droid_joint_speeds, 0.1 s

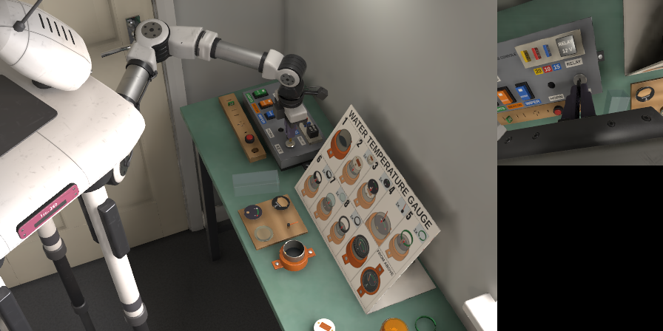R joints -29 102 96 99 79 83 -40, 726 -179 101, 0 0 -100, -48 -87 0, 5. Torso joints 612. Base. Camera -347 -982 1514, 49 44 -76, 64 -77 -3

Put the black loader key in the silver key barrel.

[0.01, -0.03, 0.04, -0.01, 0.03, -0.03, 0.00, 1.00, -0.001, 0.000, 0.000, 0.00]
